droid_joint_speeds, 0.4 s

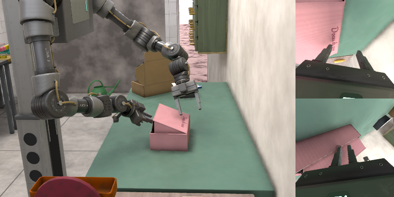R joints 5 20 -61 95 4 -24 50, 401 16 95, 57 63 -53, -44 78 45, 18. L joints 45 18 -65 70 -45 -19 14, 577 30 133, 25 -55 -80, 95 -1 31, 76. Torso joints 924. Base. Camera 625 -1441 654, -15 94 -30, 99 14 -4

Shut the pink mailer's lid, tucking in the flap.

[0.00, 0.00, 0.00, 0.00, 0.00, 0.00, 0.00, 0.84, -0.21, 0.22, 0.01, 0.48, 0.04, -0.19, 0.10, 0.31, -0.001, 0.000, 0.000, 0.000]
